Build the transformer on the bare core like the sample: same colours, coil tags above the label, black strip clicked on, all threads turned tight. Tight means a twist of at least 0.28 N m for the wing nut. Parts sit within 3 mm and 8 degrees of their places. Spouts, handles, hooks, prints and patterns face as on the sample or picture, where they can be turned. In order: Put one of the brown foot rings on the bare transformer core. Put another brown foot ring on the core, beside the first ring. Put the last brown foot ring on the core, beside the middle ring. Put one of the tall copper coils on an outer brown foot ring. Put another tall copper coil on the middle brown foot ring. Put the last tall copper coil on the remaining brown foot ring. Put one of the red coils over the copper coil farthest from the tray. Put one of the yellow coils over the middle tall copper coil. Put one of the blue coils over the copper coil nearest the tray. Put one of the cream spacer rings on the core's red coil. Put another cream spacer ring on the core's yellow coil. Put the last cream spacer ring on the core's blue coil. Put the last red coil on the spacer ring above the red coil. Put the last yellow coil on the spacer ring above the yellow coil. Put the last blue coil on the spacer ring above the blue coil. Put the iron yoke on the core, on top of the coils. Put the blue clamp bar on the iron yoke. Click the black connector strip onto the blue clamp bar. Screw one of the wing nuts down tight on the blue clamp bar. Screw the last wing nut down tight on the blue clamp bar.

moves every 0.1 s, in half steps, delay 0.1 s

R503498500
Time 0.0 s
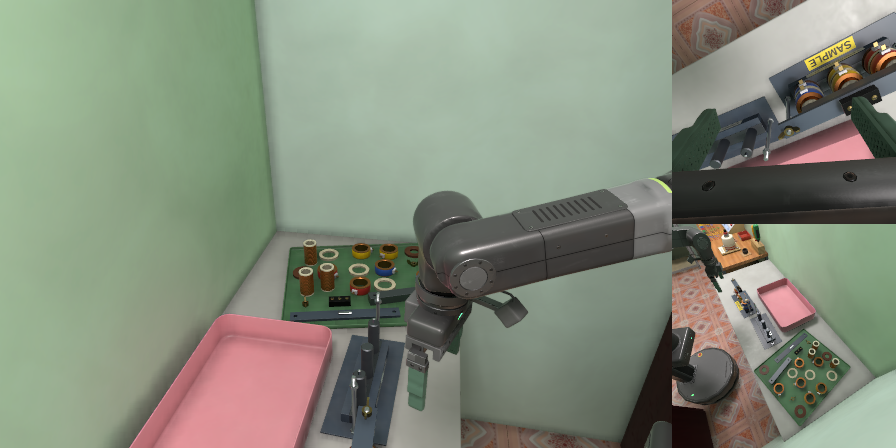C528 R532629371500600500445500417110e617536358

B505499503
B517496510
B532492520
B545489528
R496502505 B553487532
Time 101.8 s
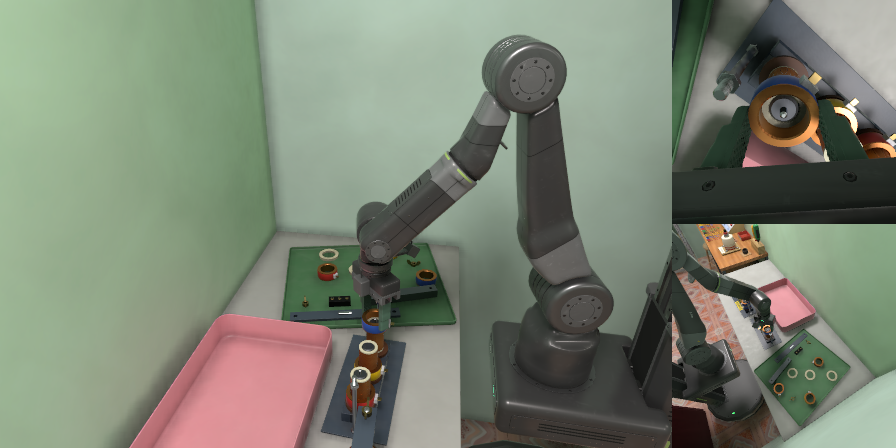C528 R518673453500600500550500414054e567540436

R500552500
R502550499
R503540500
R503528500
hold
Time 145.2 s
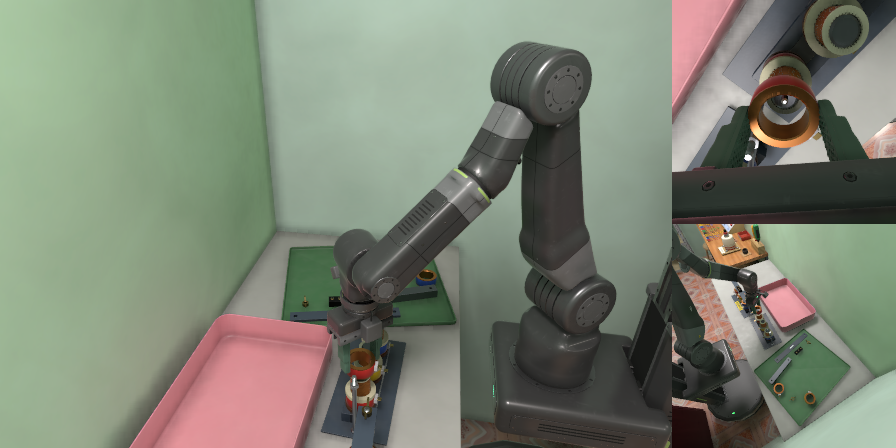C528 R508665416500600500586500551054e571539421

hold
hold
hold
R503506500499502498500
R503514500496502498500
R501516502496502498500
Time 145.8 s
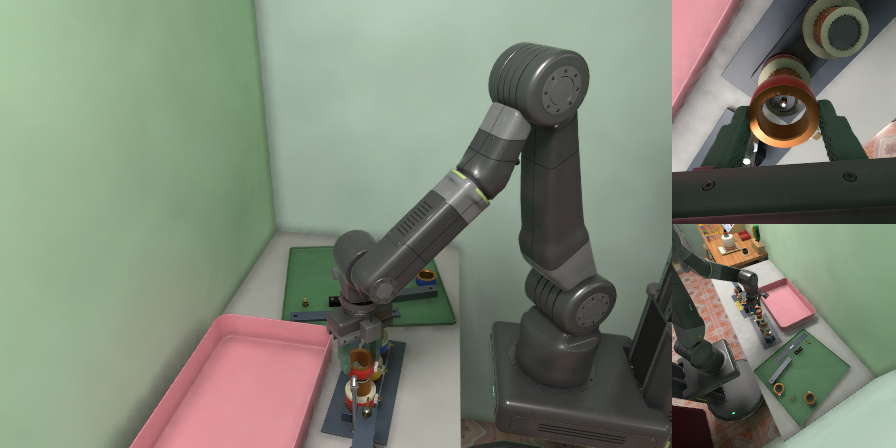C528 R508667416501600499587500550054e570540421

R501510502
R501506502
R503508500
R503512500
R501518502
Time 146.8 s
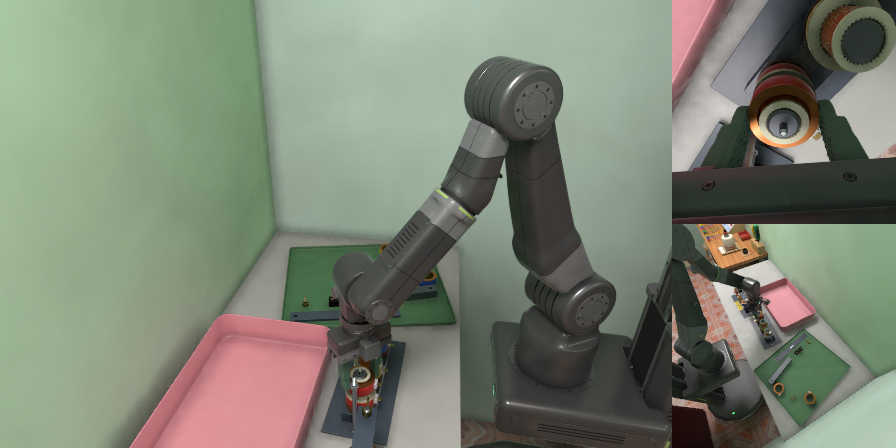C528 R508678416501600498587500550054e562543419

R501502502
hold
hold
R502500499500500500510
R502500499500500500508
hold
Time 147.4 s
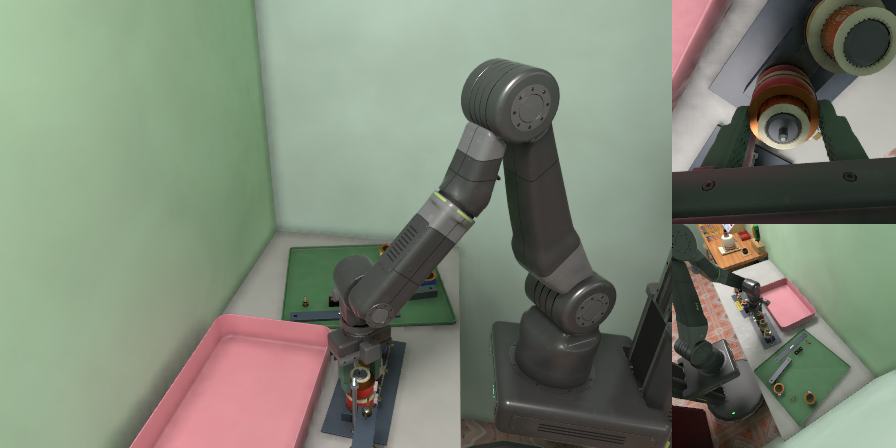C528 R508679416501600498587500550054e560544418

R501500502
hold
R501498502
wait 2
R501470502
R503440508500502500500
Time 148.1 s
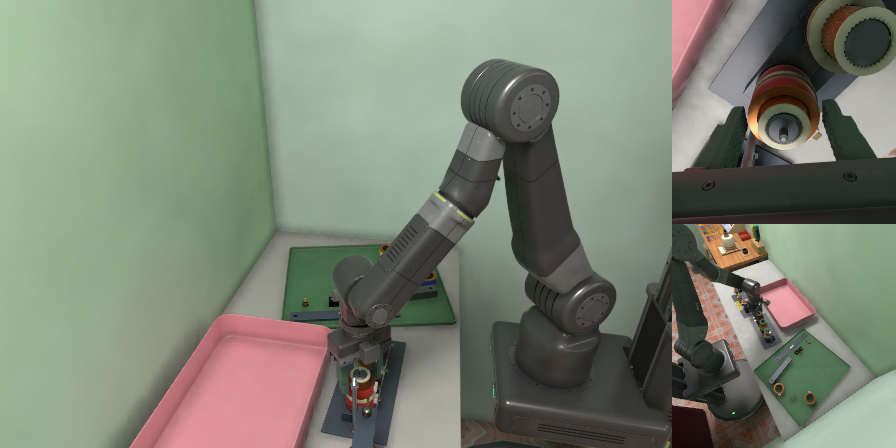C528 R508679416502600498587499550062e562543419

R509424533500512500500
R515426563500524497500
R518440588502532496500
R520458601502538496508
R522474610502542496500
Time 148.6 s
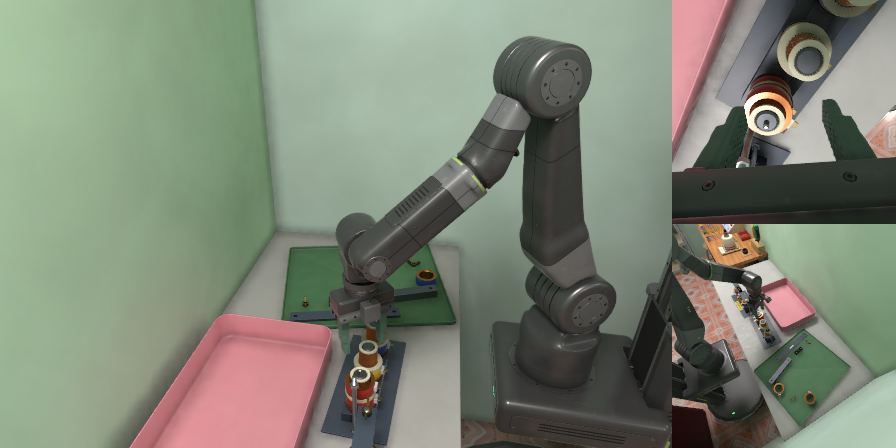C528 R511661431503600498594498533062e576537429

R523482611504542495500
R524488613504542495500
R524492613505542497500
R522496614507542495500
R522500614507542495500
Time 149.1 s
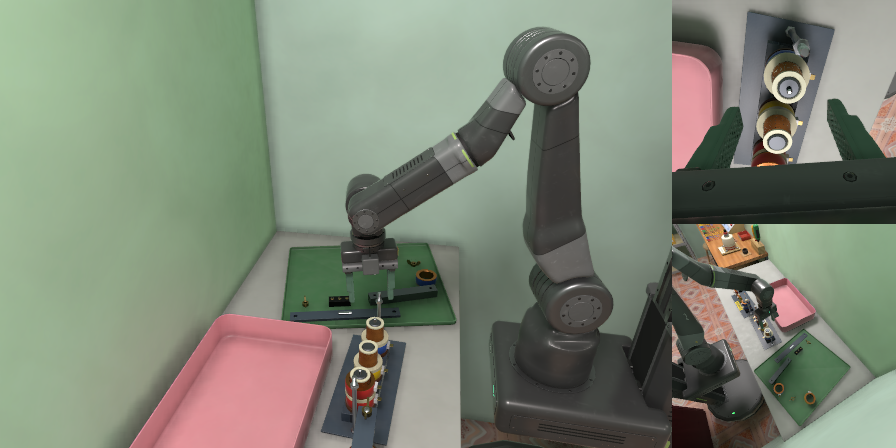C528 R517657460506600499600494494070e578536438

R521504613505542497500
R522506614505542497500
R522510614507544495500
R522512614507544495500
R523514611507542495500
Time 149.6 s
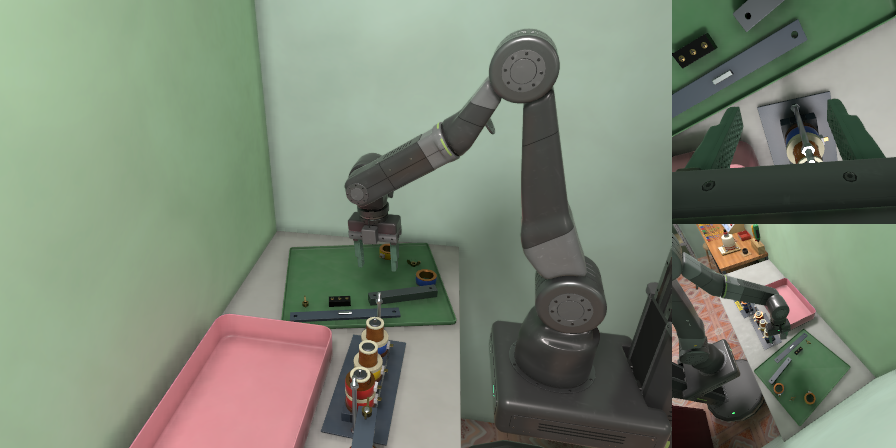C528 R523658490509600500589492456070e573539450

R523516611508542497500
R523518611508542497500
R522520610508542497500
R522524610508540497500
R522528610508540497500
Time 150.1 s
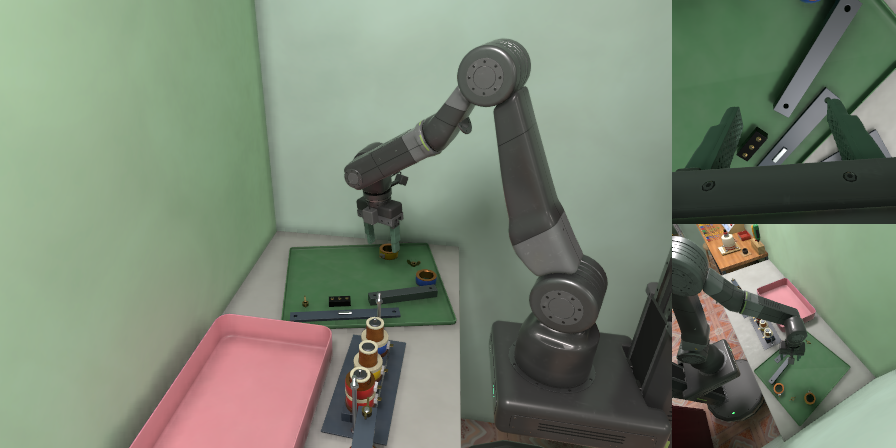C528 R529663520512599501566492425070e566546467

R521532608508540497500
R521534605508540497500
R521540603508540497500
R521546598508538497500
R518558590509534499500
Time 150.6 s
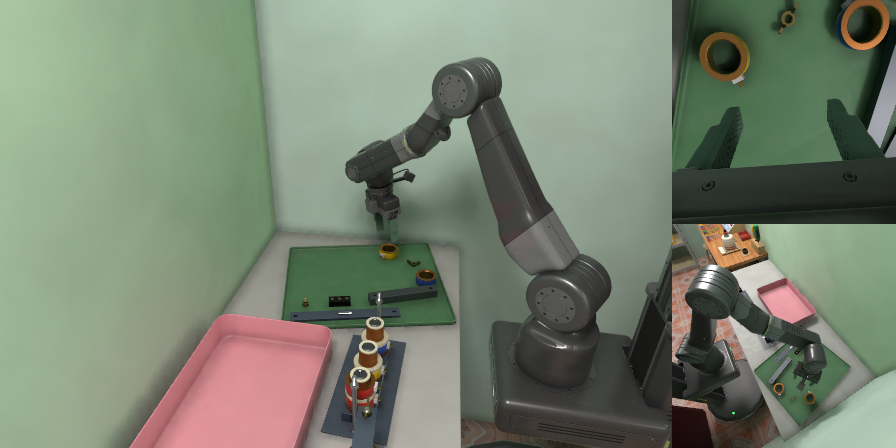C528 R534671546515599501537495407070e561555483

R515564576509528499500
R511562546506518498500
R505552521503508500500
R502530506
hold
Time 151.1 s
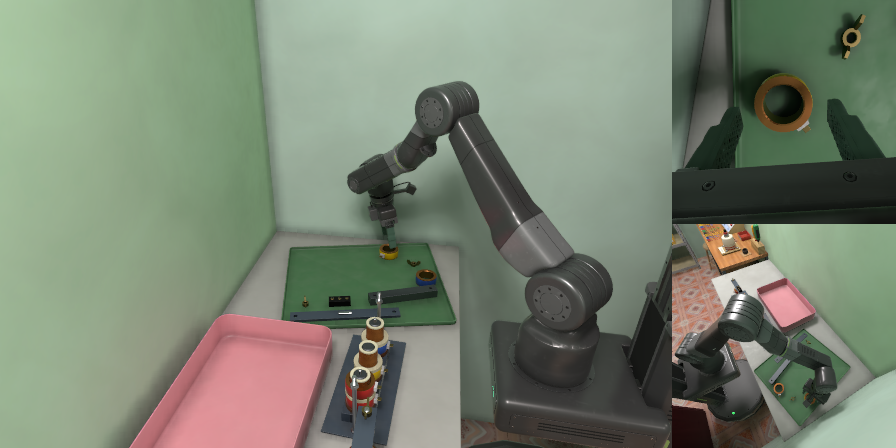C528 R537688563517599502516499401070e557570498

hold
hold
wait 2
R501496494
hold
hold
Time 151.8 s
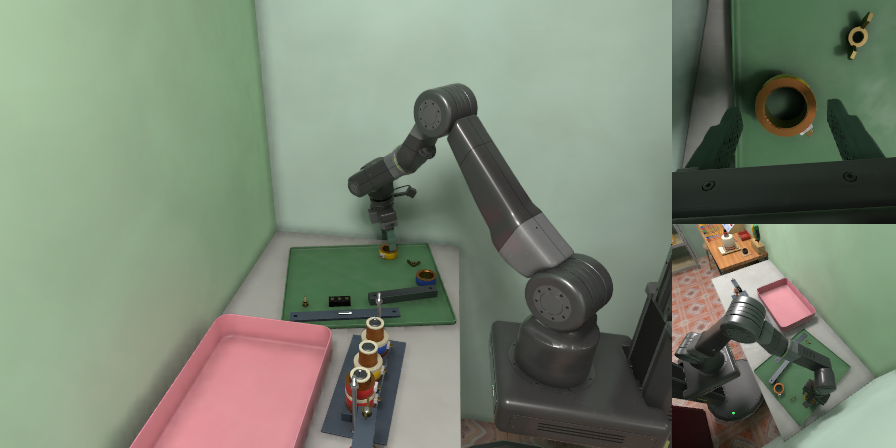C528 R537688563517599503516500401070e557569498

hold
R502514499
R502528499
R502530499
R500522497502500499460
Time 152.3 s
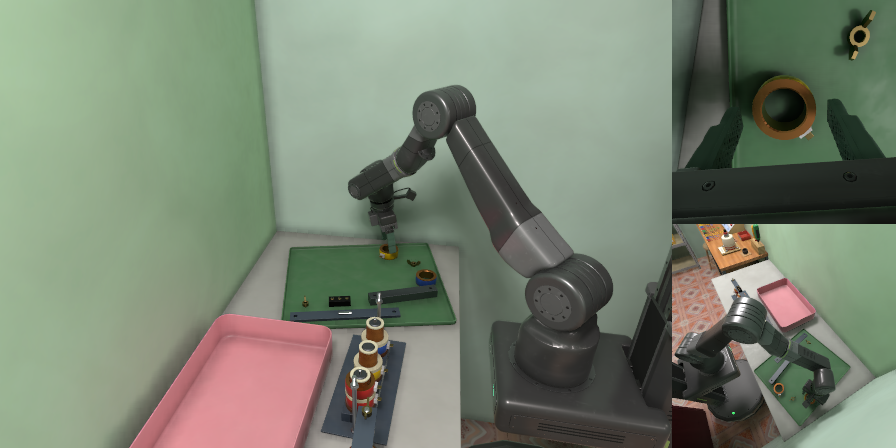C528 R537691563517599502516500401070e556571499

R500512497502500499460
R500506497500500500460
R502502499
R502500499500500500460
R502500499500500500490
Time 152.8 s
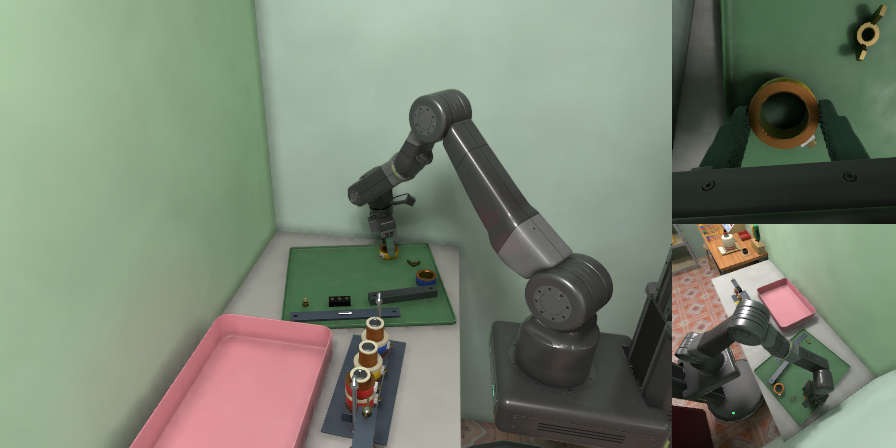C528 R537695563517598503516500401056e555573500

R502500499500500500490
R502500499500500500490
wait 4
R501474494500498500500
R500446486498494501500
R495424462500484503500
R491420435498472504500
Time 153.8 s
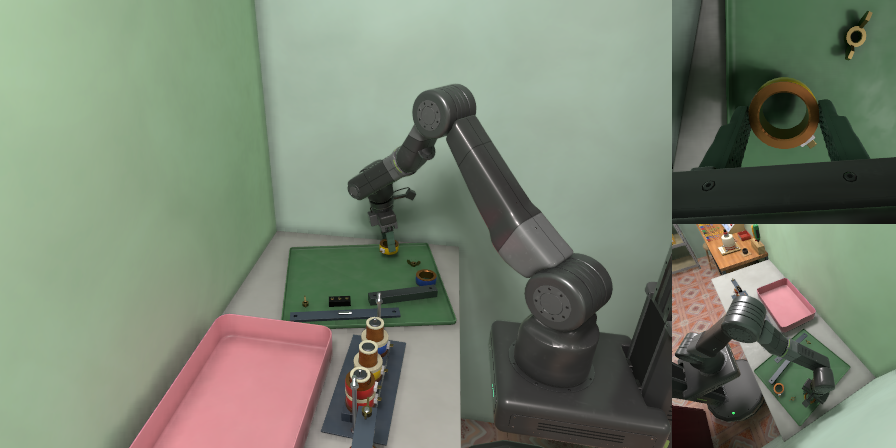C528 R536686560516599503522500402056e557567495

R485424417497462502500
R485436410495458503500
R483444404495456503500
R484450401495454503500
R482454400496454505500
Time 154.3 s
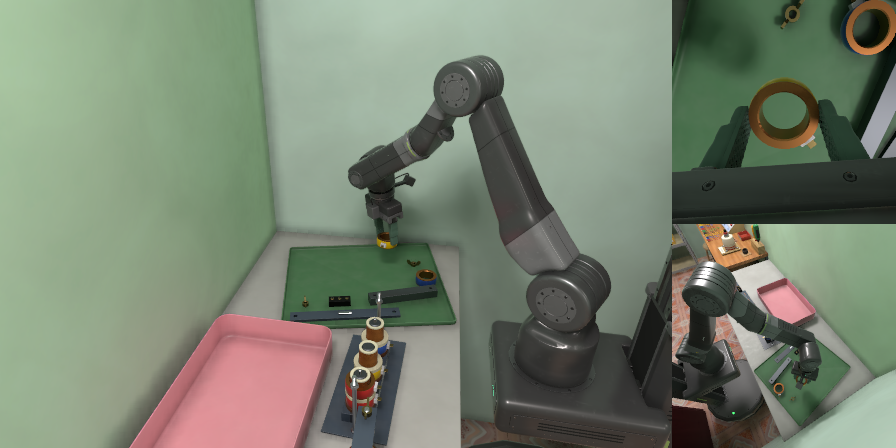C528 R532669536511599506557498418056e564550475

R484458398498454504500
R483460397498452504500
R482462395498450504500
R483466394498452504500
R482470392500452503500
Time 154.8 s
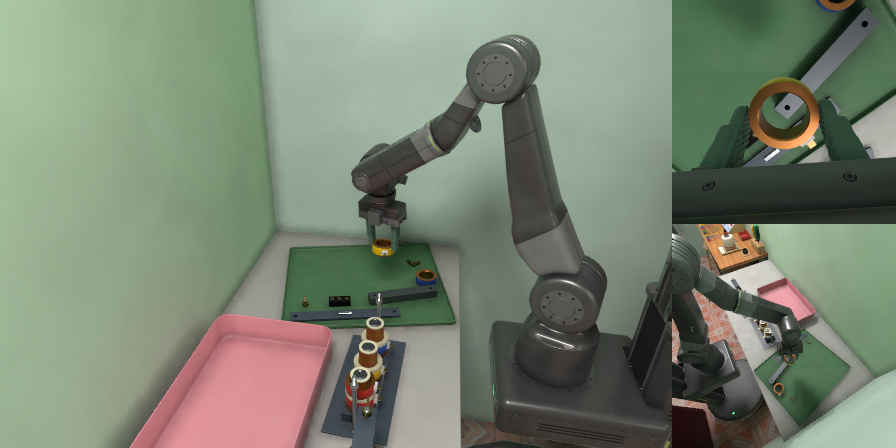C528 R527659508505600508587500451056e573540455

R481472393500450503500
R481474393500450503500
R481478393501450502500
R482480392501450502500
R481484391501448502500
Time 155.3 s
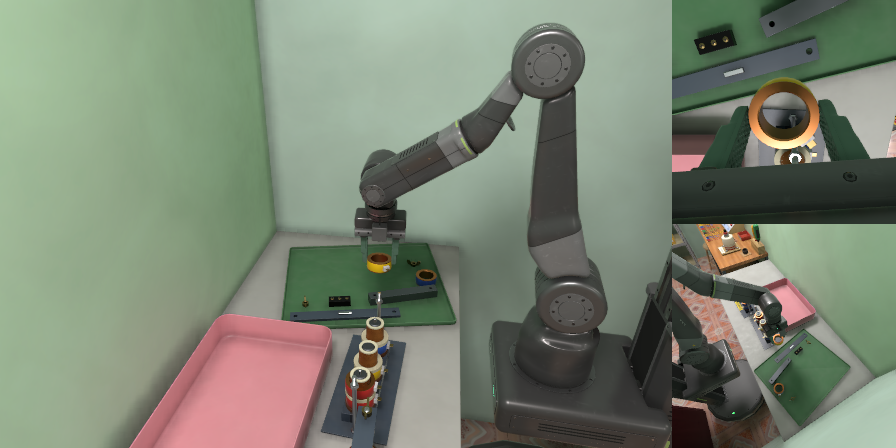C528 R521653480499599510600501495056e584535441

R479488392502448503500
R479494392504450502500
R479500392504450502500
R479510392506450501500
R482520395506450501500
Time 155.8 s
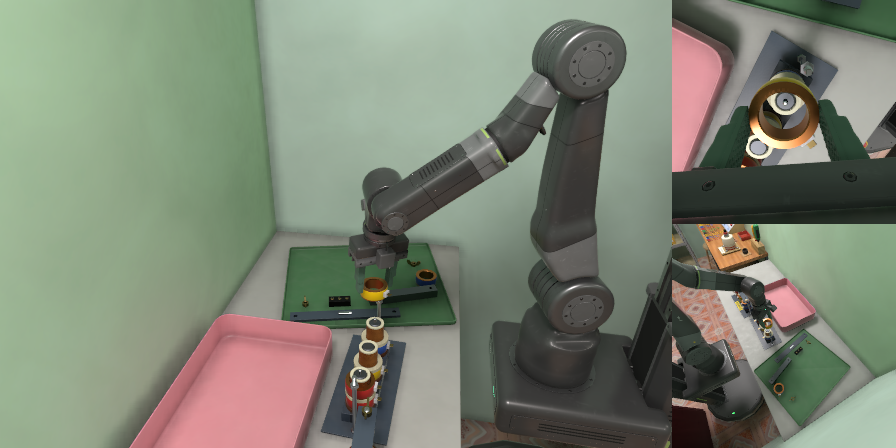C528 R516653451492599513591502541056e589534433

R483540407504456499500
R484558423503464500500
R489562454501478502500
R496552481500492500500
R498530497
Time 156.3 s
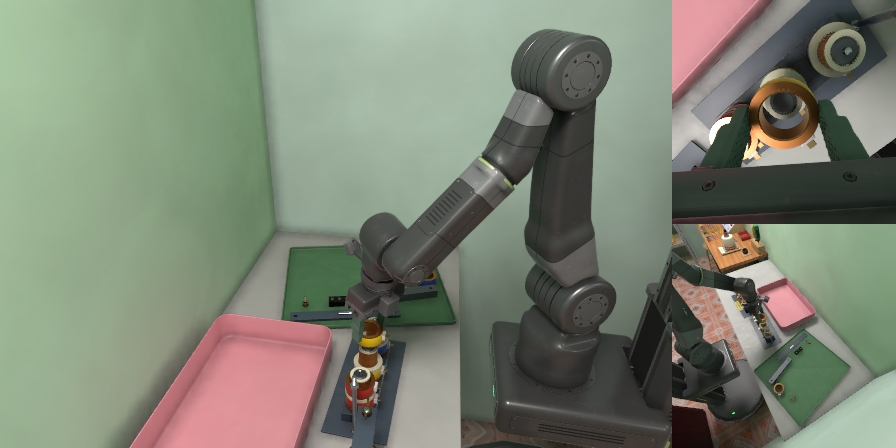C528 R513666435489598513576500565056e578537426

hold
R501500502
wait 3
R501500502
R501500504
hold
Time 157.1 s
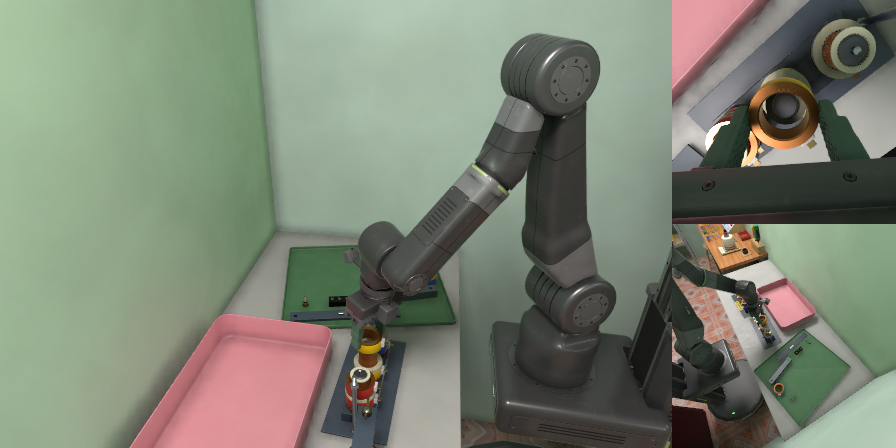C528 R513667435489599513577500564056e576537426

hold
hold
R502502499
R502506499501500502500
R503506500
R503508500
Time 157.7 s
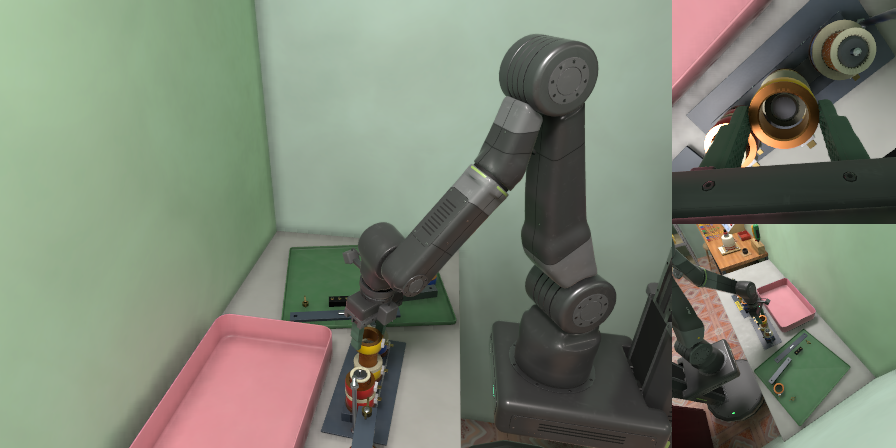C528 R513668435489598514577500564056e575537425

R503512500
R500518500
R500526500
R501534502
R501532502
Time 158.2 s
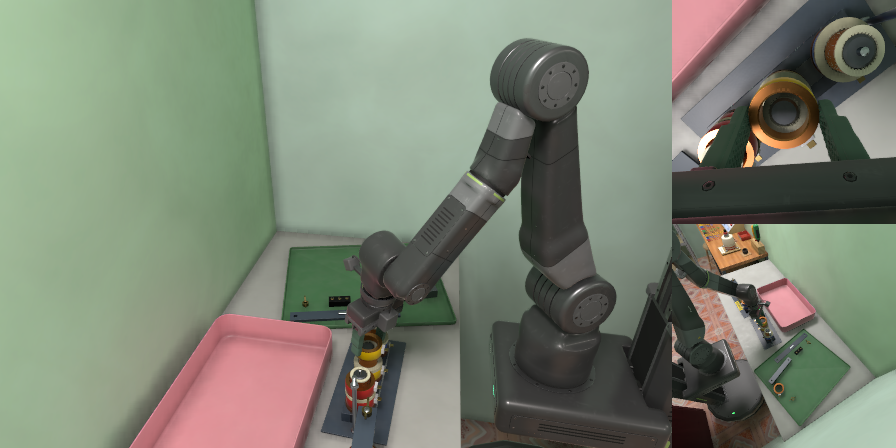C528 R513674435489598514577500564056e569540424

R503524500
R503512500
hold
hold
R500500500500500500510
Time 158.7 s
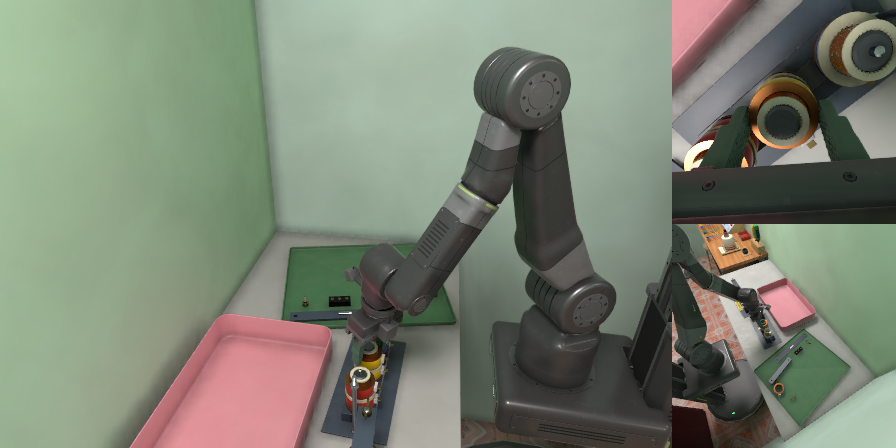C528 R513678435488598514577500564056e566541423

R500500500500500500506
hold
hold
hold
hold
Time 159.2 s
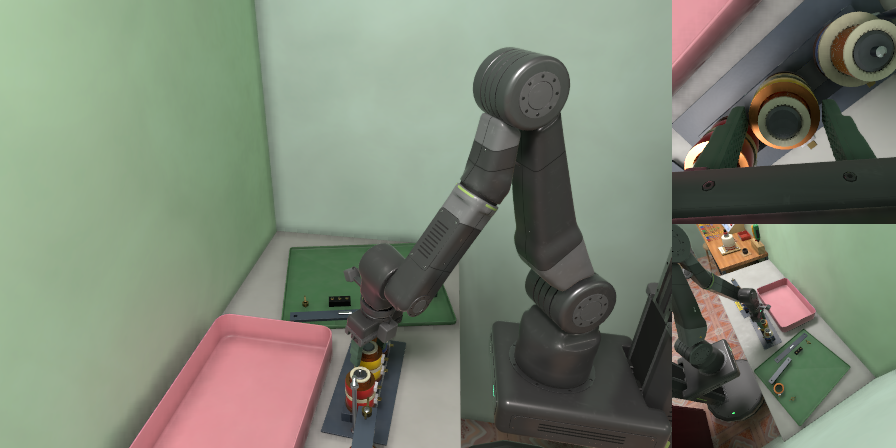C528 R513678435489598514577500564062e565541423

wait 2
R503472500
R503444505
R513424522498504501500
R525422546497508500500
R534434569496510498500
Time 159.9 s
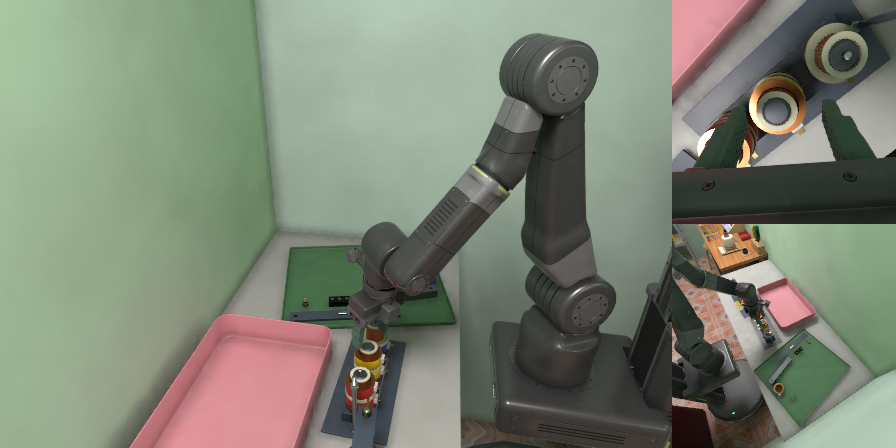C528 R515664440489598513578501562062e581536428

R542454583496512498504
R546472592494516499500
R548484596493516497500
R550494597495516496500
R550500597498516497500
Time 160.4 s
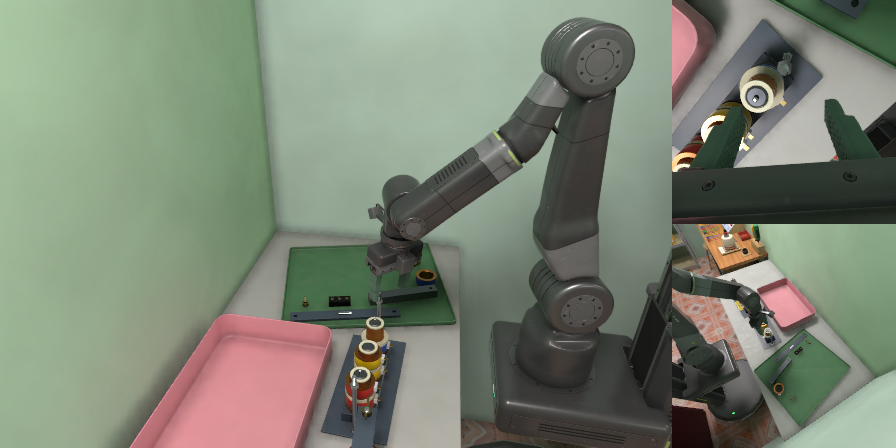C528 R527657464492599508586503551066e593533436

R550506597498516497500
R548510598496516498500
R548516598496516498500
R550522597497516495500
R548526596497516495500
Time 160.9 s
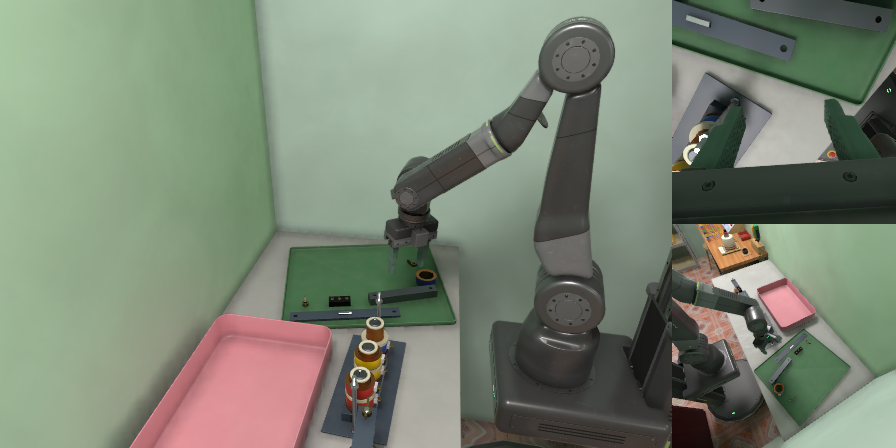C528 R540660489495600505592503538066e590534443

R546530595498516497500
R547536594498516497500
R546542592498514497500
R544552586498514497500
R541560581498514497500
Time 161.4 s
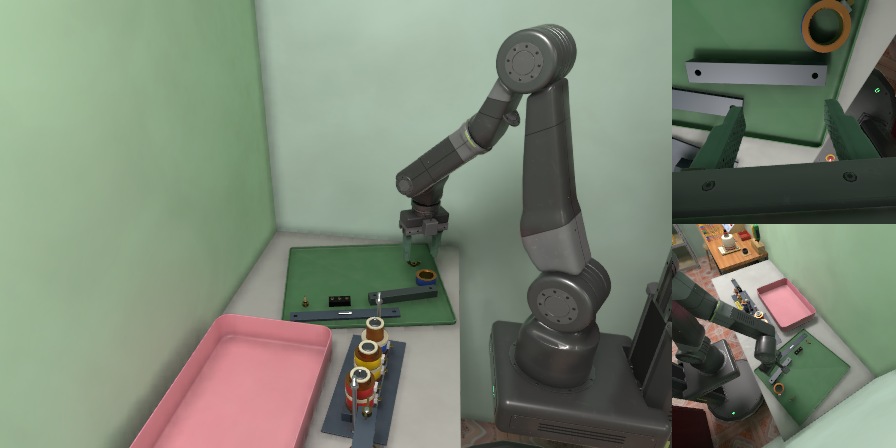C528 R553670513497600501597502525066e581539461

R535570570499512496500
R531576557499510496500
R519570533
R508556514
R502530503
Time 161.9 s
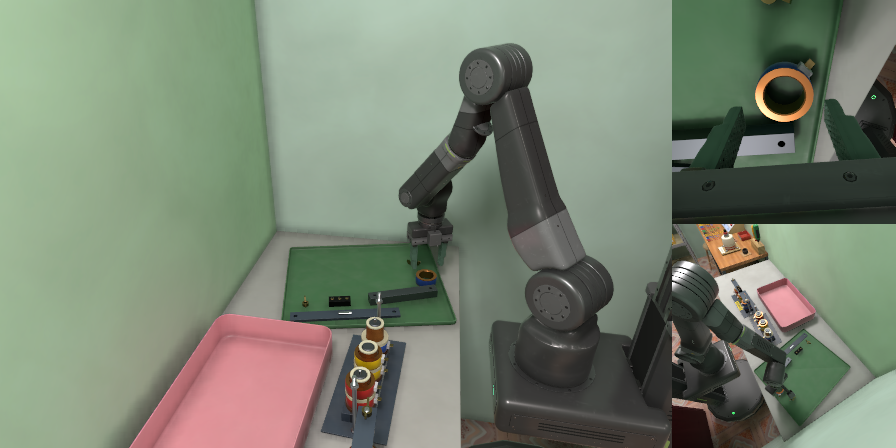C528 R559687526500600500598500518066e573549481

hold
hold
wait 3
R499498496
hold
hold
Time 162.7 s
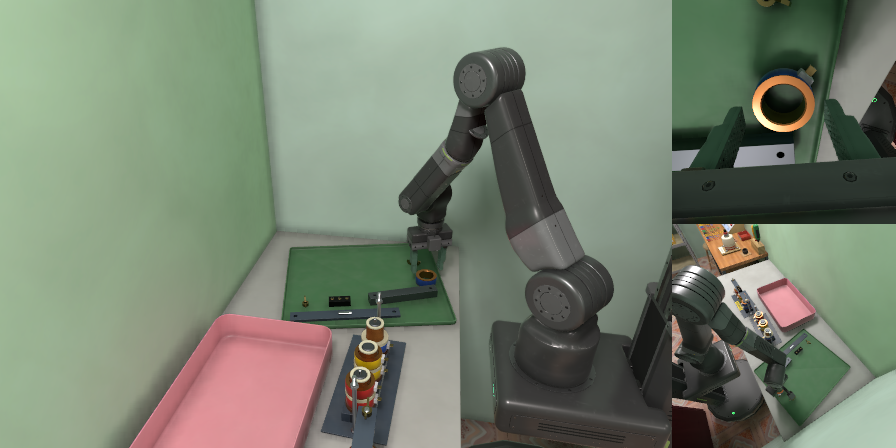C528 R559689526500600500598500518066e572550481

hold
R500514497500502500500
R500528497
R500530497
R502522499500500500460
R502514499500500500460
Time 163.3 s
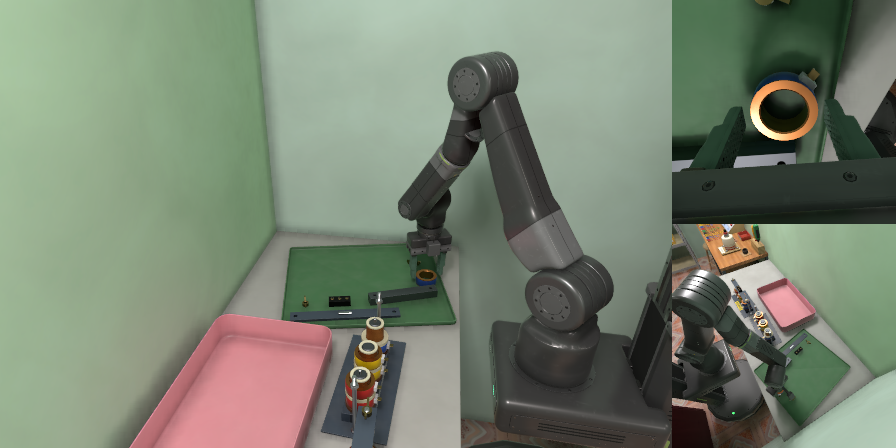C528 R559693526500600500598500517066e570552484

R500506497500500500460
R500500497
R500500497500500500460
R502500499500500500490
R502500499500500500490
R502500499500500500490
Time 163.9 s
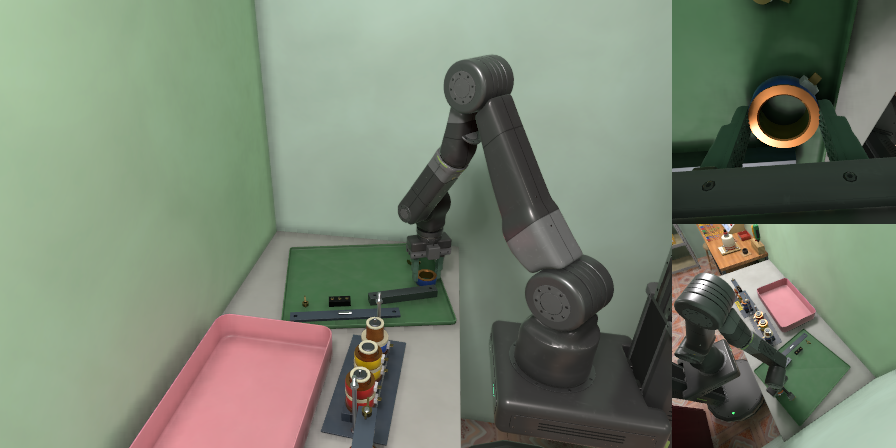C528 R559695526500600500598500517054e569554486

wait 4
R498472494500502500500
R494442487500504500500
R484420467500514500500
R473416448500524500500
R464418432500532500500
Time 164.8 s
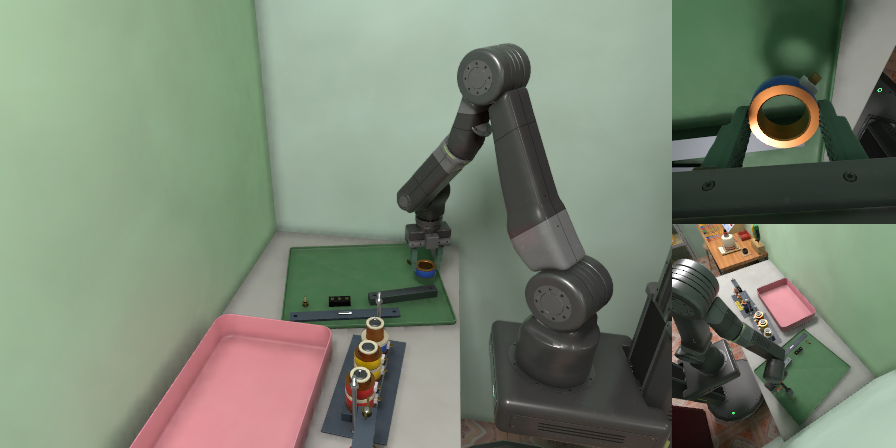C528 R555681520500600500600500507054e575545473

R458426424500536500500
R456434418498538501500
R454440415498540501500
R452446412498542501500
R451450410500544500500
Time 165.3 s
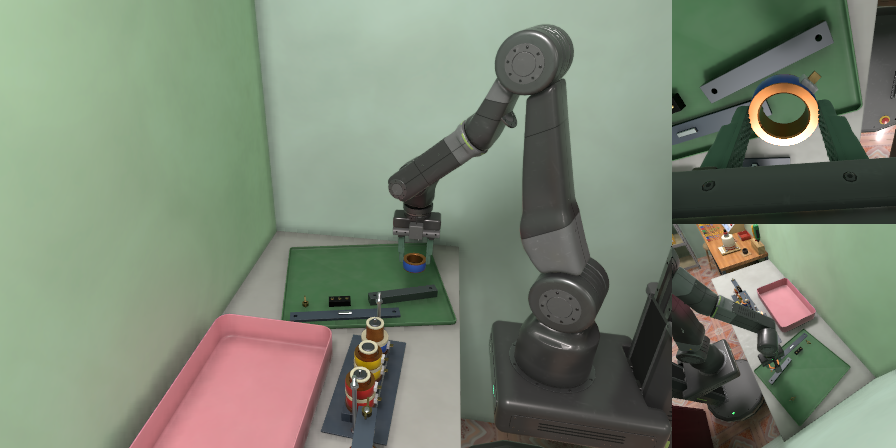C528 R543664499500600500596500472054e583536451

R449456408500544500500
R448460407498544501500
R447466405498546501500
R446472403498546501500
R445484402498546501500
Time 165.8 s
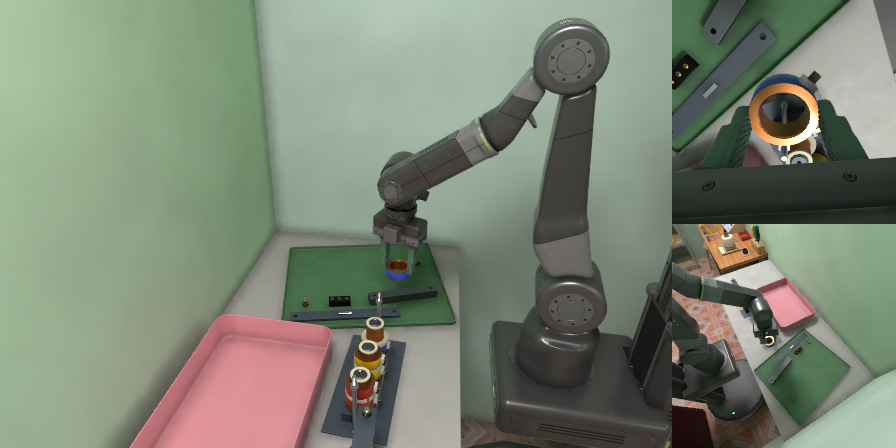C528 R530654474500600501577500436054e590534439

R445498402498546501500
R449524411498544501500
R458548427498536501500
R473558455498522501500
R489552481
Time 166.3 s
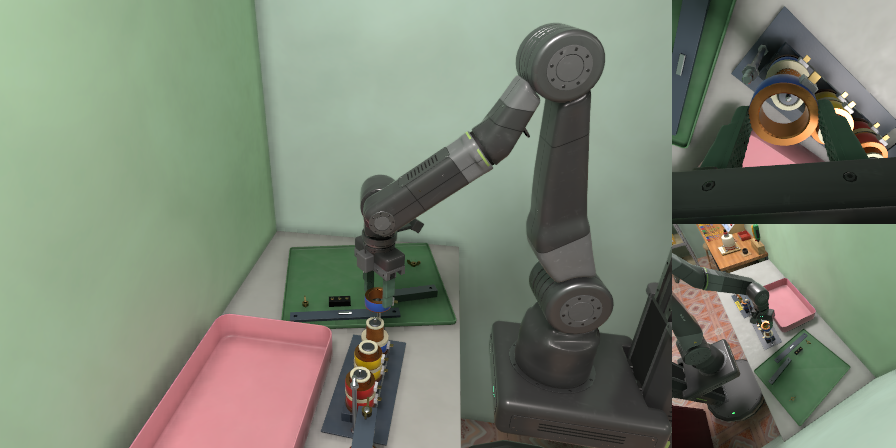C528 R518661454500600500551501414054e580536435

R498532497
hold
R503500500500502500500
hold
hold
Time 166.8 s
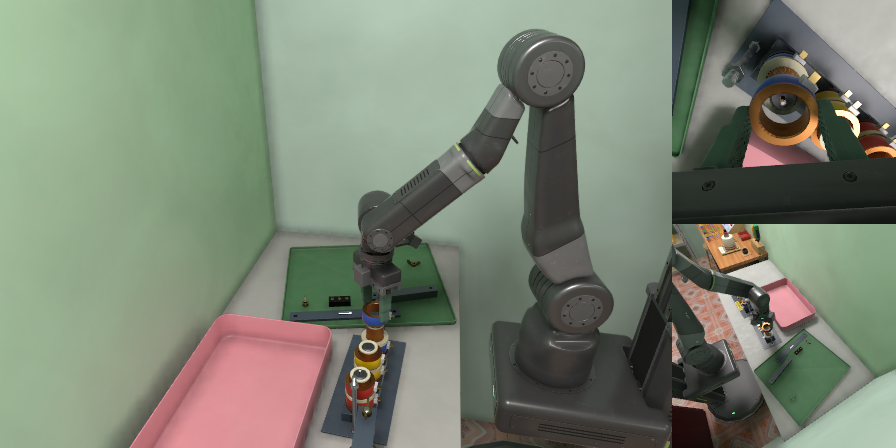C528 R518665453500600500549500413054e576537435

hold
hold
hold
R501500502
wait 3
R500504500500498497500
R500510500
R500512500
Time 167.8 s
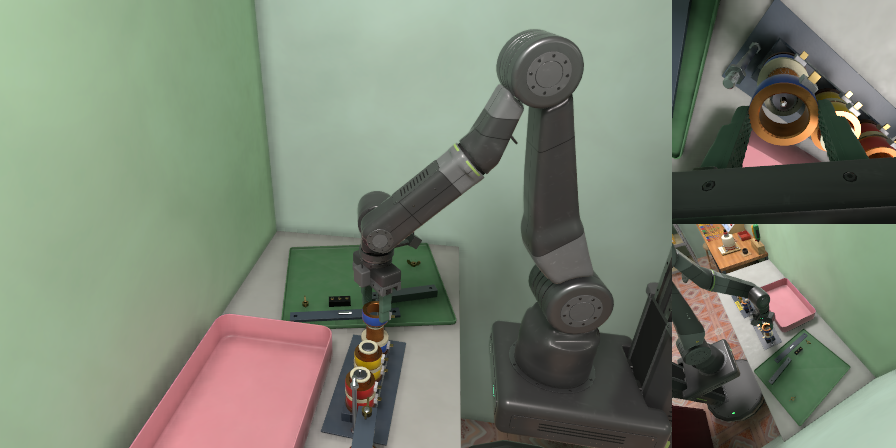C528 R518666453501600500550500413054e574537435

R503510500500498500500
R503508500
R502508499
R502512499
R500518500
